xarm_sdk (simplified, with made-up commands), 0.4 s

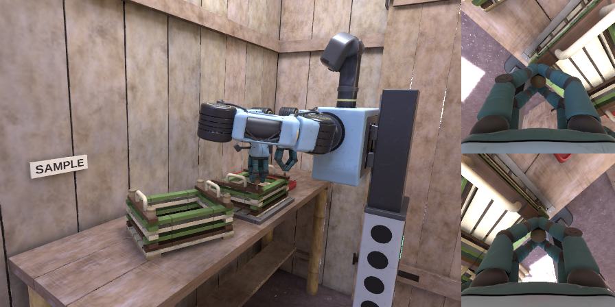R 299 -114 155, 0 0 -100, -71 -70 0, 0, tips 19 -4 130, 19 5 131, -19 5 130, -19 -5 130. L 302 126 156, 0 0 -100, 70 -71 0, 0, tips 19 5 130, 19 -4 131, -19 -5 131, -19 5 131. Base. Camera -173 1026 437, 54 -82 -19, -83 -56 4
right.set_servo_cartesian([298.5, -114.3, 155.4, 179.8, 0.0, -45.4])
right.set_gripper_position(0)
right.move_thumb(18.6, -4.3, 130.3)
right.move_index(18.6, 5.5, 130.7)
right.move_middle(-18.6, 4.9, 130.3)
right.move_ring(-18.6, -4.9, 130.2)
left.set_servo_cartesian([301.6, 125.8, 156.2, 179.8, 0.1, 44.6])
left.set_gripper_position(0)
left.move_thumb(19.1, 5.2, 129.7)
left.move_index(18.6, -4.4, 130.9)
left.move_middle(-18.6, -5.1, 131.0)
left.move_ring(-18.6, 4.6, 130.9)
base.move(0.0, 0.0, 0.0)

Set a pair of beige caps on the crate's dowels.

right.set_servo_cartesian([298.7, -113.2, 138.4, 179.8, 0.0, -45.4])
right.set_gripper_position(2)
right.move_thumb(18.6, 15.3, 118.8)
right.move_index(18.6, -24.3, 110.8)
right.move_middle(-18.6, -23.8, 110.7)
right.move_ring(-18.6, 23.6, 111.0)
left.set_servo_cartesian([301.6, 127.1, 139.8, 179.8, 0.1, 44.5])
left.move_thumb(18.9, -13.4, 118.5)
left.move_index(18.6, 25.0, 110.0)
left.move_middle(-18.6, 25.2, 110.2)
left.move_ring(-18.6, -25.4, 110.1)
